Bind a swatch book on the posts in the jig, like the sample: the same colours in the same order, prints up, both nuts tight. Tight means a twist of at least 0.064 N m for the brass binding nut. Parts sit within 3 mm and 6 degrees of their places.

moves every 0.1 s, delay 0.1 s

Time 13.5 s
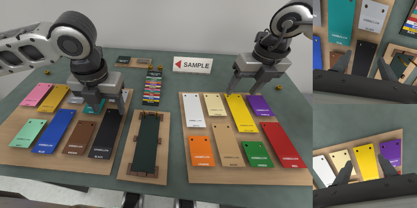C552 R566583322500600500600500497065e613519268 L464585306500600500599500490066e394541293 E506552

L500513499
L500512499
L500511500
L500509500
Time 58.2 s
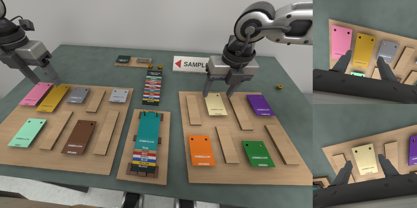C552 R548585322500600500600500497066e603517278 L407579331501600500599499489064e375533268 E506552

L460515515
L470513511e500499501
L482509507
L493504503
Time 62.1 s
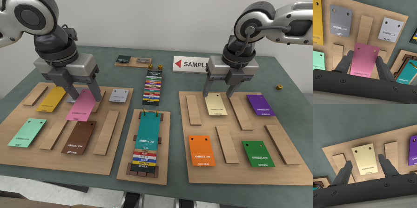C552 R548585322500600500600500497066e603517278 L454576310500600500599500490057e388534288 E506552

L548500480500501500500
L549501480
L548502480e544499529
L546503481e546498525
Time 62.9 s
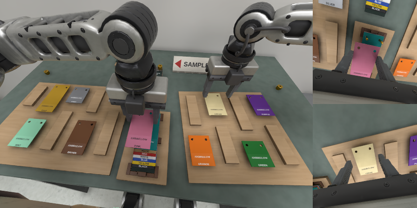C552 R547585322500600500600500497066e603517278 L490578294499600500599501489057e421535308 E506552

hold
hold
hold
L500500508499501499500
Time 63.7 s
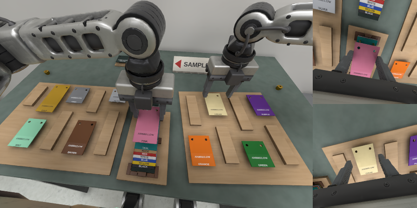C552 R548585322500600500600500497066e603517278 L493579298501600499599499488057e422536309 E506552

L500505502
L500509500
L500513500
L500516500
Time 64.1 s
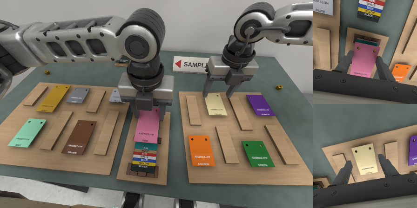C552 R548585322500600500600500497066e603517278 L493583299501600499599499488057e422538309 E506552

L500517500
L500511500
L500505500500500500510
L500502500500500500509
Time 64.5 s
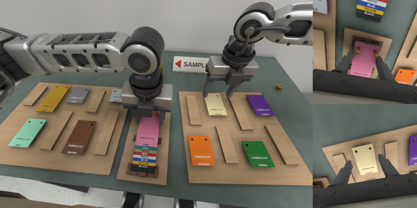C552 R548585322500600500600500497066e603517278 L493588299501600499599499488059e422541308 E506552

hold
hold
L500498500
L500493500
L499486500
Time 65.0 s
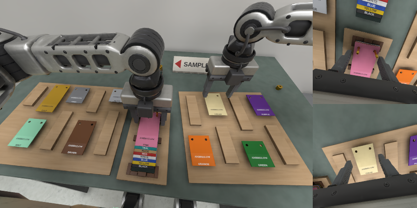C552 R548585322500600500600500497066e603517278 L493588299501600499599499488066e422541308 E506552

L492477499
L482472498499500500500
L467481496498500501500
L455494495497500501500
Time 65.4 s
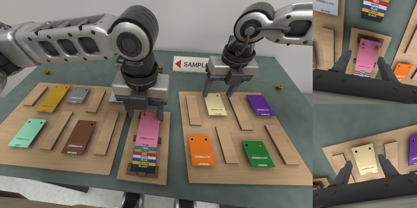C552 R548585322500600500600500497066e603517278 L489579299501600499599499488066e418536308 E506552

L451501495
L451503494497499500500
L451506494497499501500
L452509495497500501500
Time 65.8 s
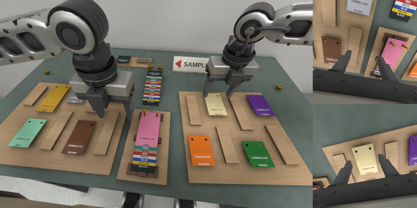C552 R548585322500600500600500497066e603517278 L466578296500600495599499489066e393537292 E506552

L455513495497500501500
L460514496497499501500
L471512497
L482508498
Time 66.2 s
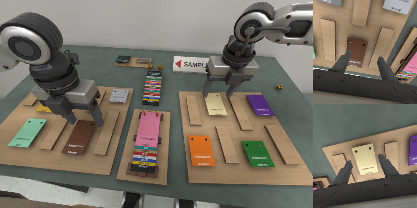C552 R548585322500600500600500497066e603517278 L449583295500600491599500489066e381537279 E506552

L492504499
hold
hold
L501508500499500500500
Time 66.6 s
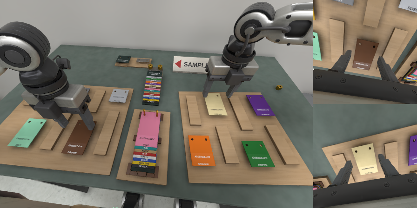C552 R548585322500600500600500497066e603517278 L444585294499600491599500490066e378536273 E506552

L501516500
L500516500
L500510500
L500505500
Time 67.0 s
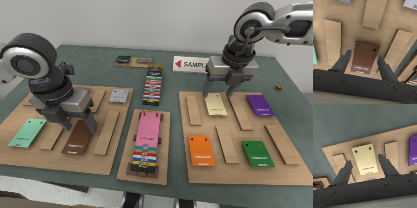C552 R548585322500600500600500497066e603517278 L444591294499599489599500489066e378538273 E506552

L500502501
L500501500
hold
hold
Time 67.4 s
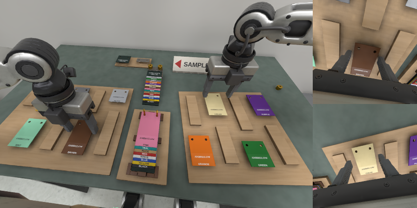C552 R548585322500600500600500497066e603517278 L444592294499599490599500489066e378539273 E506552

L500500500500500500488
hold
hold
hold
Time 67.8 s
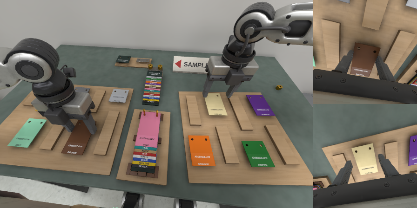C552 R548585322500600500600500497066e603517278 L444592294499599490599500490057e378539273 E506552

L500499500
L500493500500500500495e500494501
L501485500
L505473500
L512465500
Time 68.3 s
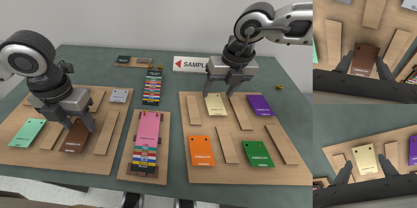C552 R548585322500600500600500497066e603517278 L445585294499599490599500490057e378536275 E506552

L526472500
L540484500
L548493500
L551498500
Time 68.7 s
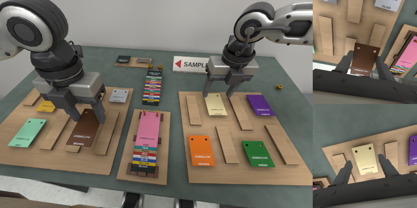C552 R548585322500600500600500497066e603517278 L461576294499599490599500489057e391535291 E506552

L551501500
L550502500e547499531
L547504500500501499500
L543505500
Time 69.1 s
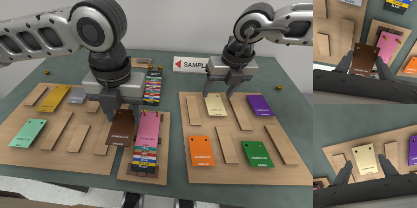C552 R548586322500600500600500497066e603517278 L483578294499599490599500489057e413536305 E506552

L532505500
L520503500
L509501500
hold
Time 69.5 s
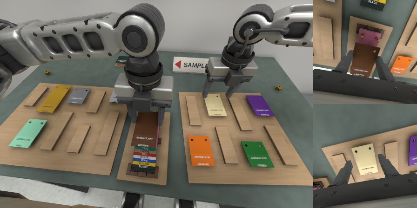C552 R548586322500600500600500497066e603517278 L493579293499599490599500489057e422537309 E506552

hold
L500500507
L501501514500501500500
L501501513
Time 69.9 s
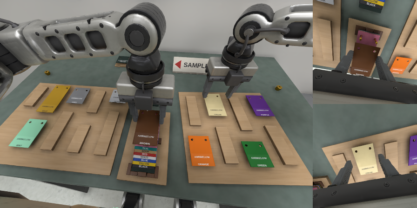C552 R548586322500600500600500497066e603517278 L493579296499599490599499488057e423537309 E506552

L501502509
L500504505
R500501500 L500505501
R500508500 L500508500
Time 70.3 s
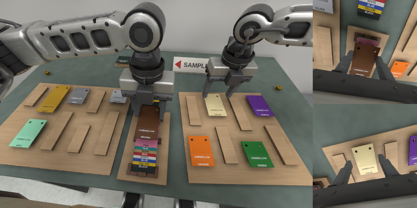C552 R548586322500600500600500497066e603517278 L493581299499599490599500488057e423538309 E506552

R500515500 L500512500
R500515500 L500515500
R500511500 L500515500
R499506500 L500510500
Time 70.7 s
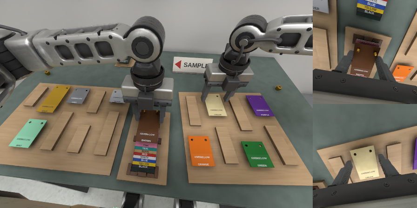C552 R548591322500600500600500497066e603520279 L493586299499599489599500488057e422540308 E506552

L500505500
hold
hold
R500500500500499500488 L500500500500500500510
L500500500500500500509
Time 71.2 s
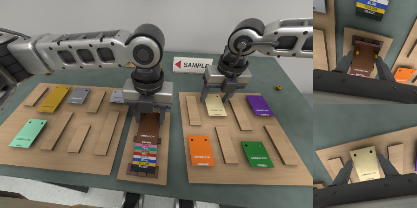C552 R547592322500600500600500497066e603520279 L493588299499599490599500488057e422542308 E506552

hold
hold
R501499500 L500499500
R500493500500500500495 L500494500
R499484499 L499486501
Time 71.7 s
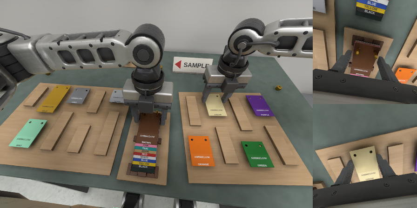C552 R548592322500600500600500498057e603520279 L493588299499599490599500488066e422542308 E506552

R495472497 L491478504
R489464494499501500500 L481475508501500500500
R474472487e488482505 L469483514
R462485480500502500500 L459494520502500500500
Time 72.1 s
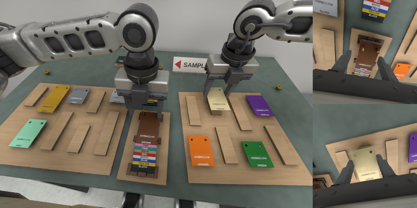C552 R545581320500600500600500497057e603516278 L489579301499600490599500488066e418537307 E506552

R455494476500502500500 L455500522502499500500
R454498475500502500500 L455500521502499500500e461495477
R455501475500502500500 L455500521502500500500
R454500476500502501500 L455500522502500500500
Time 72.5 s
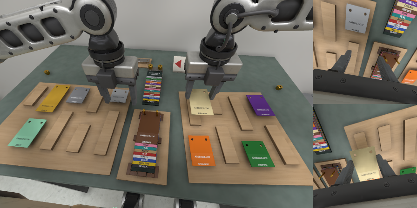C552 R527576311501600500600499494057e593510284 L470577310500600493599499489066e401535299 E506552

R454501476499502501500e462494516 L456501522502500500500
R455502476499502500500e460493514 L456503521502500500500
R457503477500502500500 L456506521502499501500
R460504479500502501500 L456509521502499501500
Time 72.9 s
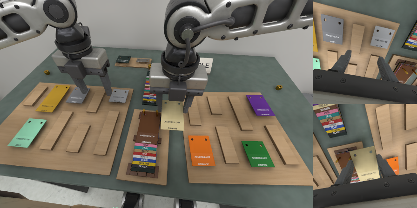C552 R507577300501600500600499491057e576507291 L451578320501600496599499489066e388535288 E506552

R471504485500502501500 L460513520502500500500
R482504490 L464515517503500500500
R491502496 L474512512
L484508508
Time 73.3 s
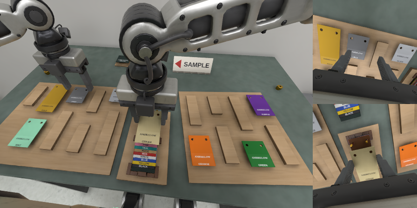C552 R493579293500600500599500489057e563507295 L431584329500600499599500489066e380536278 E506552

L493504504
hold
hold
hold
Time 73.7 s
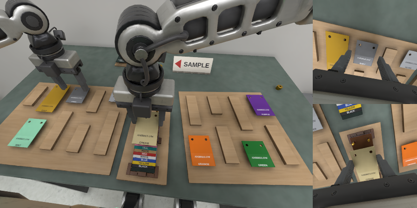C552 R492579293500600500599500489057e563507295 L429585330500600500599500489066e380536277 E506552

R501500508
R502500515
R502501514500500499500
R501502510
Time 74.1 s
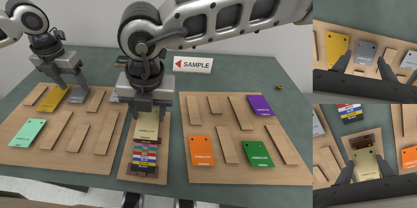C552 R493579297500600500599500489057e563508295 L429585330500600500599500489066e380536277 E506552

R500503505
R501505501
R500508500
R500512500
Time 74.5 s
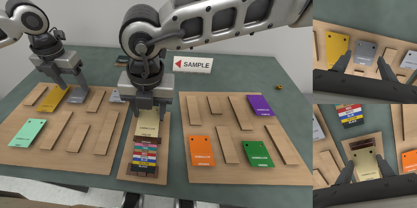C552 R493581299501600500599499489057e563509295 L429585330500600500599500489066e380536278 E506552

R500514500
R500514500
R500510500
R500505500500500501510
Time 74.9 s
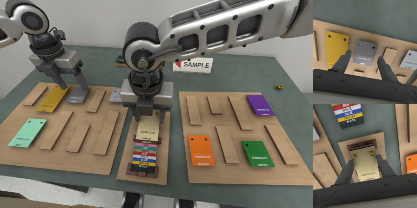C552 R493586299501600500599499489057e562512296 L429585330500600500599500489066e380536278 E506552

R500501500500500500509
hold
hold
R500499500
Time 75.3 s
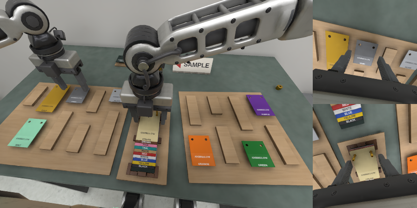C552 R493587299501600500599499489066e562513296 L429585330500600500599500489066e380536278 E506552

R500493500
R502486500
R510479502e513485494
R521476505
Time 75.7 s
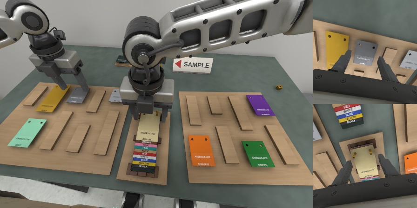C552 R494583299501600500599499489066e563511296 L429585330500600500599500489066e380536278 E506552

R534484508500499500500 L500500500
R544495510
R549500512500499500500
R549500511500499500500
